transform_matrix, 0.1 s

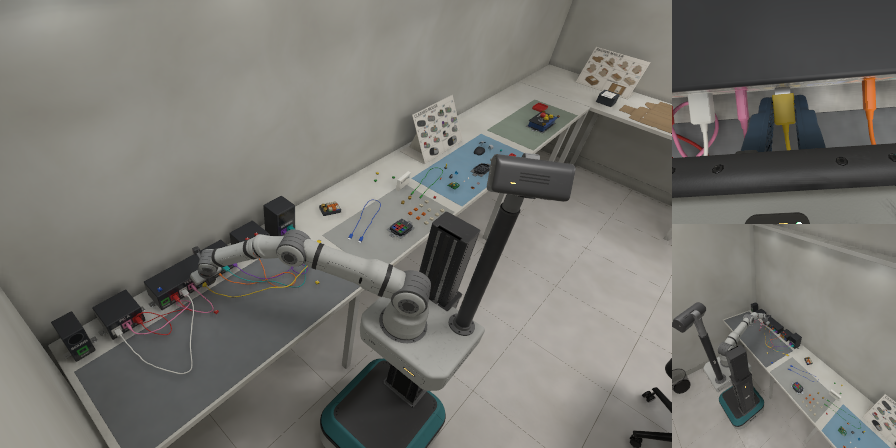R 384 -742 48, -1 -43 -90, -100 3 0, 19. Base. Camera 916 386 1419, -57 -48 -66, -68 73 6
matrix: -0.027 -1.000 -0.010 0.384 -0.903 0.029 -0.429 -0.742 0.429 -0.003 -0.903 0.048; gripper: 0.019
base: 0.000 0.000 0.000

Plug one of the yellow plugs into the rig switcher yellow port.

matrix: -0.026 -1.000 -0.007 0.383 -0.899 0.026 -0.437 -0.747 0.437 -0.005 -0.900 0.048; gripper: 0.000
